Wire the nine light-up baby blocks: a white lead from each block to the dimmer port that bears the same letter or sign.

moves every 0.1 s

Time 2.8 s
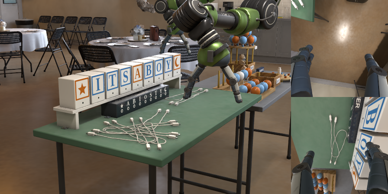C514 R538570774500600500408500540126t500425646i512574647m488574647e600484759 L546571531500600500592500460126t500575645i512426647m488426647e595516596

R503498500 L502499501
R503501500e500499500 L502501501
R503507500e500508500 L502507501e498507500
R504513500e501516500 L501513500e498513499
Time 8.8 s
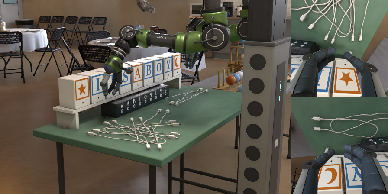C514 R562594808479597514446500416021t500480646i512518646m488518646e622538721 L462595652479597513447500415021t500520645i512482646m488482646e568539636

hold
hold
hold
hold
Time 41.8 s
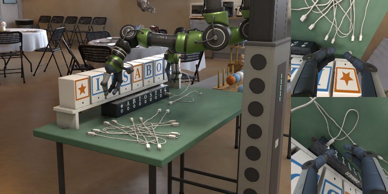C514 R533608770496600496546498411022t500480645i512519647m488519647e623539729 L463594652479597513447500415021t500520645i512482646m488482646e567539636

R491526448498454501500
R492524452498458501500
R493520459498464501500
R495514470498474501500
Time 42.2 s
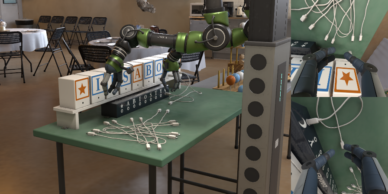C514 R530615754498600493582497443022t500480645i512519647m488519647e627539730 L463594652478597513447500415021t500520645i512482646m488482646e567539636

R497508483
R499504493499494500500
hold
R501500500
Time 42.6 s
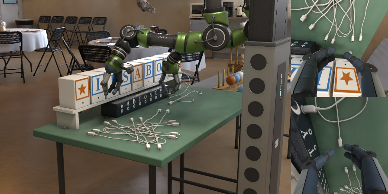C514 R530617751499600492587497451022t500480645i512519647m488519647e627539730 L463594652478597513447500415021t500520645i512482646m488482646e567539636

hold
R502504501
R505515502
R507525503
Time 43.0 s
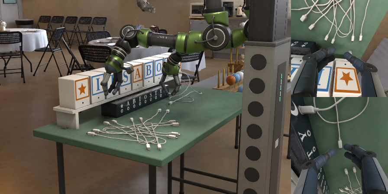C514 R531620752499600492587497451022t500480645i512519647m488519647e627539730 L463594652478597513447500415021t500520645i512482646m488482646e567539636

R507531503
R505529503t500505500i500494500m500494500
R502523501
R501515500i500494500m500494500
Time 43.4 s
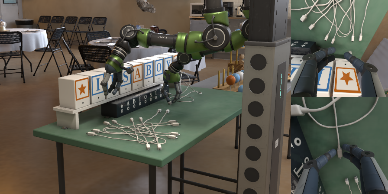C514 R532629753499600492587497451013t500484645i512514647m488515647e625539730 L463594652478597513447500415021t500520645i512482646m488482646e567539636

R501508500t500505500i500494499m500494499
Rt500505500i500494499m500494499
Rt500499500i500495500m500499500
Rt500501500i500499500m500499500
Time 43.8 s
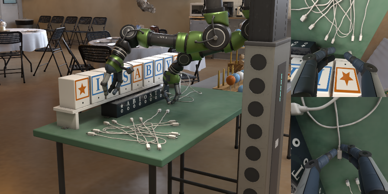C514 R532630753498600492587497451008t500486645i512510647m488512647e624539730 L463594652478597513447500415021t500520645i512482646m488482646e567539636

Rt500506497i500497498m500494497
Rt500513495i500493497m500490496
Rt500517492i500489495m500487494
R501496500t500515493
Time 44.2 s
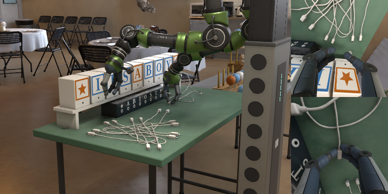C514 R532630753499600492587497451006t500488644i512509646m488512646e624539730 L463594652479597513447500415021t500520645i512482646m488482646e567539636

R501485500
R501472500t500514494
R502461499
R501462499
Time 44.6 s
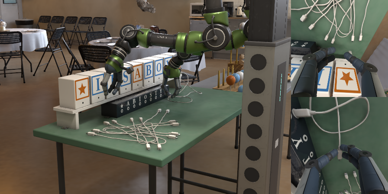C514 R532621753499600492587497451005t500488644i512509646m488512646e627539730 L463594652479597513447500415021t500520645i512482646m488482646e567539636

R501475499
hold
hold
hold
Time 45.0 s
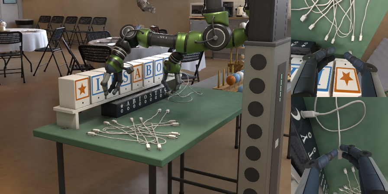C514 R532617753499600492587497451005t500488644i512509646m488512646e629538729 L463594652478597513447500415021t500520645i512482646m488482646e567539636

hold
R501499500
R502500502499508500500
R503501506499525498500
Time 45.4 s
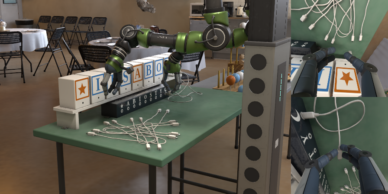C514 R532617753499600491584496446005t500488644i512509646m488512646e629538729 L463594652478597513447500415021t500520645i512482646m488482646e567539636

R504503510498540497500
R503503513498549497500
R503504514498552498500
R501505514498553498500
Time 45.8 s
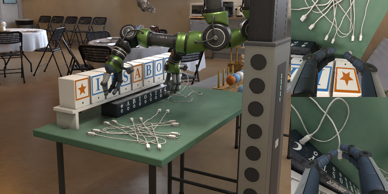C514 R533618758497599489541491409005t500488644i512509646m488512646e625539731 L463594652478597513447500415021t500520645i512482646m488482646e567539636

R501506513497554498500
R499507513497554499500
R498508512497552499500
R496509512497549500500
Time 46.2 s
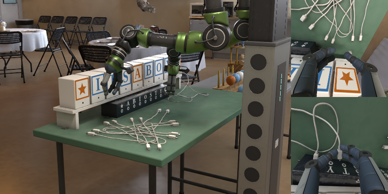C514 R532621762491599489479487403005t500488644i512509646m488512646e616540733 L463594652478597513447500415021t500520645i512482646m488482646e567539636

R494510511498540500500
R491512511499525500500
R491512509
R494508505
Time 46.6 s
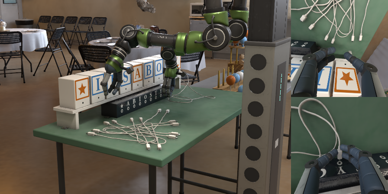C514 R529625766488599491452486413005t500488644i512509646m488512646e607540735 L463594652479597513447500415021t500520645i512482646m488482646e567539636

hold
hold
hold
R500499500
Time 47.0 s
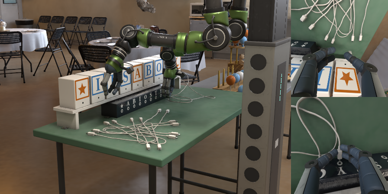C514 R529626766488599491452486413005t500488644i512509646m488512646e606540735 L463594652478597513447500415021t500520645i512482646m488482646e567539636

R498499502
R497498503
R496499503
R496499503
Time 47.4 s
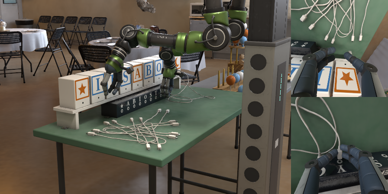C514 R527625767488599491452486413005t500488644i512509646m488512646e605540735 L463594652479597513447500415021t500520645i512482646m488482646e567539636

R495499504
R495499504
R495499504
R494498504
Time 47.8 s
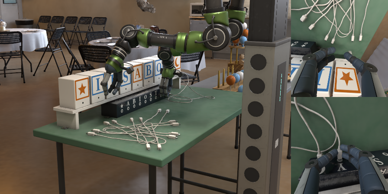C514 R526626768489599490452486413005t500488644i512509646m488512646e603540736 L463594652478597513447500415021t500520645i512482646m488482646e567539636

R492498505
R491498506
R490498507
R489498507
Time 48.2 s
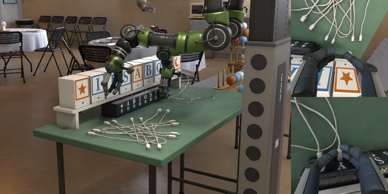C514 R525625768489599490452486413005t500488644i512510646m488512647e601539737 L463594652478597514447500415021t500520645i512482646m488482646e567539636

R488498508
R489499507
R487498508
R500499500500500501500
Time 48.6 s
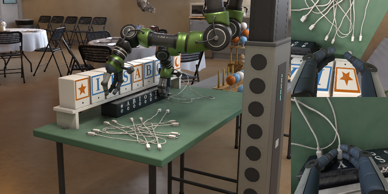C514 R524626769490599490452486413005t500489644i512510646m488512647e599539737 L463594652478597514447500415021t500520645i512482646m488482646e567539636

hold
hold
hold
hold
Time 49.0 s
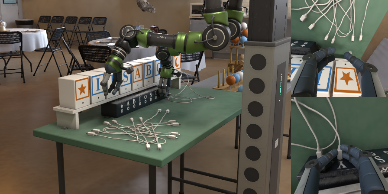C514 R524626769490599489452486413005t500488644i512510646m488512647e600539737 L462594652479597513447500415021t500520645i512482646m488482646e567539636

hold
R500498500501501502500
R500498499
R501498499
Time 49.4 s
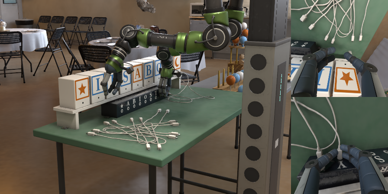C514 R524626769488599490452486414005t500488644i512510646m488512647e601540737 L463594652479597513447500415021t500520645i512482646m488482646e567539636

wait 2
Rm500487495
Rt500508496i500494497m500491496
Rt500499500i500502500m500500499
Rt500493501i500508500m500505499
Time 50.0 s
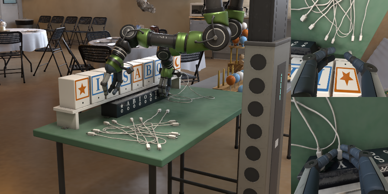C514 R524625769488599490452486414008t500487644i512511646m488513647e601540736 L463594652478597513447500415021t500520645i512482646m488482646e567539636

Rt500492502i500509501m500506500
Rt500493501i500509500m500506500
R501499500t500497501i500504501m500503501
Ri500501500
hold
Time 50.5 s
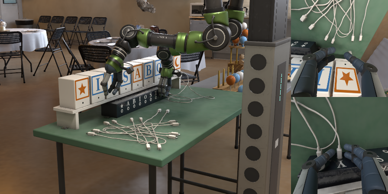C514 R524625769488599490452486414022t500480646i512519647m488519647e601540736 L463594652479597513447500415021t500520645i512482646m488482646e567539636

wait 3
R501497499
R504485496500501500500
R505473489500505500500
R501473471501519501500
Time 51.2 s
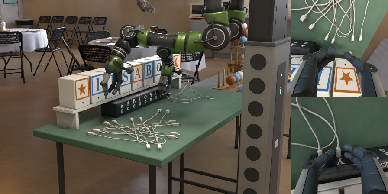C514 R525621767488599491450486415022t500480646i512519647m488519647e604540736 L463594652479597513447500415021t500520645i512482646m488482646e567539636

R494482452502535502500
R489492438503545502500
R486497434503549503500
R486499435504549506500
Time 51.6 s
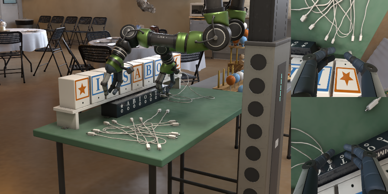C514 R522616749482598501417486446022t500480646i512519647m488519647e602540734 L463594652478597513447500415021t500520645i512482646m488482646e567539636

R486500436505549509500
R487500436504549508500
R487500436501549504500
R488500444497544497500
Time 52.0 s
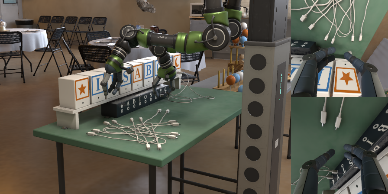C514 R518616727479596518402479499022t500480646i512519647m488519647e595539731 L463594652478597513447500415021t500520645i512482646m488482646e567539636

R489500455493535492500
R492499472493522492500
hold
hold
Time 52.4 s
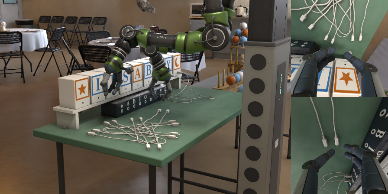C514 R515616715493598518406487531022t500480646i512519647m488519647e584536728 L462595652479597513447500415021t500520645i512482646m488482646e567539636

R502500499499501500500
hold
hold
R499511497497500498500
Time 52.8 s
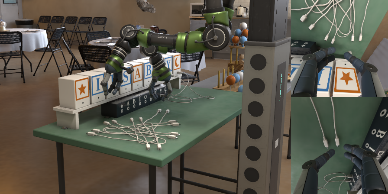C514 R516616715493598517406488532022t500480646i512519647m488519647e584536728 L463594652478597513447500415021t500520645i512482646m488482646e567539636

R498523495494499496500
R498531494493499495500
R499531495493499496500t500506500i500496500m500495500
R500525497i500495500m500494500
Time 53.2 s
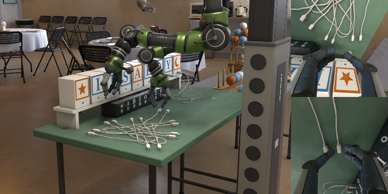C514 R515626713498599510405495532020t500481646i512518647m488518647e576533727 L462595652479597513447500415021t500520645i512482646m488482646e567539636

R501519499t500506500i500495500m500494500
Rt500506500i500495500m500494500
R502504500t500506500i500495500m500494500
Rt500501499i500495500m500499499
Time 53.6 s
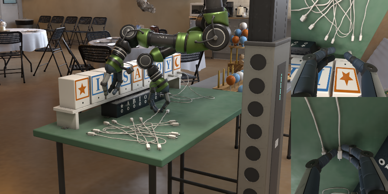C514 R515630712499600509405497532008t500487646i512512647m488513648e573532727 L463594652478597514447500415021t500520645i512482646m488482646e567539636

Rt500500499i500495500
Rt500506498i500497499m500493498
Rt500512496i500493497m500489497
Rt500518493i500489495m500485495
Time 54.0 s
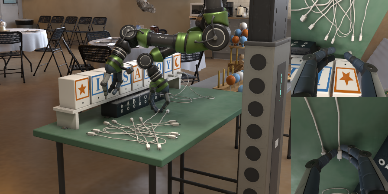C514 R515630712499600508405497532007t500487646i512510647m488512647e573532727 L462595652479597513447500415021t500520645i512482646m488482646e567539636

R501500501t500518492i500489495m500485494
R501490501
R501478500501500501500i500489495
R501465500502500503500
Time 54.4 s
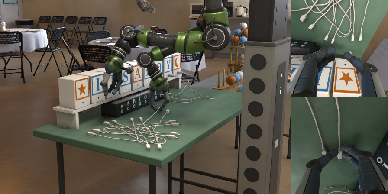C514 R515627713499600509405496532005t500489645i512510646m488512647e575533727 L462595652479597513447500415021t500520645i512482646m488482646e567539636

R502460500502500505500
R503469500
R503483500501500502500
hold
